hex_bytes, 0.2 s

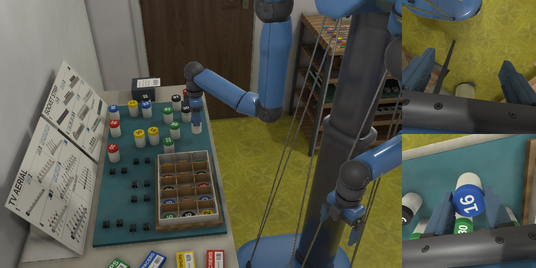R -49 923 1263, 0 100 0, 8 0 -100, 42. L 376 925 704, 0 100 0, 54 0 -84, 94. Base. Camera 1042, -2 62 78, 100 3 0

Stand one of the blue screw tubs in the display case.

7E382C6E28067F7620A8E800800800800800800000800800800
